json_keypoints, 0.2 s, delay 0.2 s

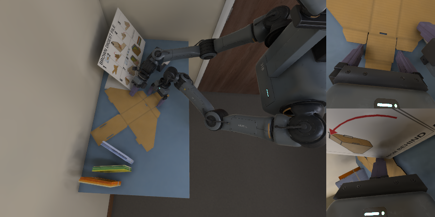R 727 -69 843, 52 56 -64, -41 -49 -77, 0. L 585 -44 838, 43 35 -83, 64 -77 0, 94. Base. Camera 529 421 1828, 0 -38 -93, -100 -5 2
{"right": {"points": [664.4, -136.1, 919.9, 731.4, -63.9, 850.6, 723.1, -73.7, 835.3]}, "left": {"points": [533.6, -86.8, 937.4, 621.4, -88.2, 837.8, 548.9, -0.4, 837.8]}, "base": [0.0, 0.0, 0.000]}

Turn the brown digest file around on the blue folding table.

{"right": {"points": [664.2, -136.4, 919.8, 731.2, -64.2, 850.6, 722.9, -74.0, 835.2]}, "left": {"points": [533.6, -86.7, 936.5, 615.5, -81.0, 836.7, 554.6, -7.2, 836.8]}}
